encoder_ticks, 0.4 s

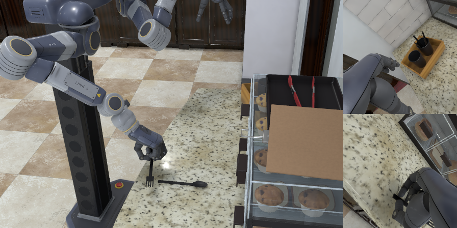R joints 93 98 -131 118 33 -20 45, 364 -364 41, 4 -14 -99, 96 28 0, 1, tips 17 35 106, 18 57 108, 7 44 66, -10 41 60, -21 41 54. L joints -49 85 42 112 -68 -115 -45, 441 165 345, 0 0 -100, -100 0 0, 96, tips 15 12 123, 21 -106 124, 4 -106 125, -12 -107 122, -28 -104 102. Torso joints 637. Camera 774 -1331 852, -28 81 -52, 95 30 -4
3108,3159,558,3392,2422,1824,2561,1,17,35,106,18,57,108,7,44,66,-10,41,60,-21,41,54,1495,3011,2521,3327,1270,736,1532,96,15,12,123,21,-106,124,4,-106,125,-12,-107,122,-28,-104,102,637

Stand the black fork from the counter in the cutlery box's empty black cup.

3145,3125,609,3397,2547,1792,2417,0,18,38,105,19,55,107,7,44,67,-10,41,60,-21,40,54,1495,3011,2522,3327,1271,736,1532,96,15,12,123,21,-106,124,4,-106,125,-12,-107,122,-28,-104,102,638
